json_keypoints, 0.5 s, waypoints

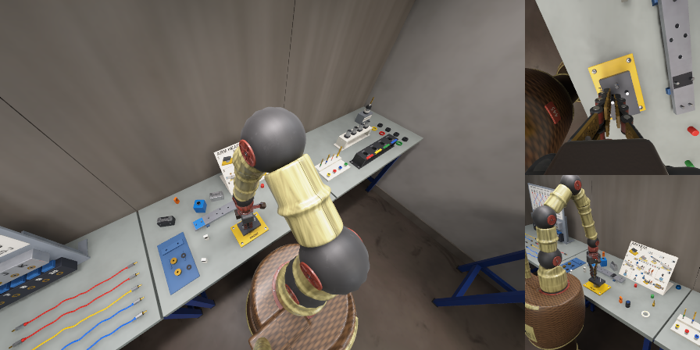R 381 14 962, 1 0 -100, 97 -26 1, 6. Base. Camera 39 150 1820, 52 -35 -78, -55 -84 0
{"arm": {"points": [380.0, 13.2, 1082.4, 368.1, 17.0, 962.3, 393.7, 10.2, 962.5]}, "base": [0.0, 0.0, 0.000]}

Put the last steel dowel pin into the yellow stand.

{"arm": {"points": [381.3, 13.7, 1080.2, 372.1, 16.7, 960.2, 391.9, 11.4, 960.3]}}
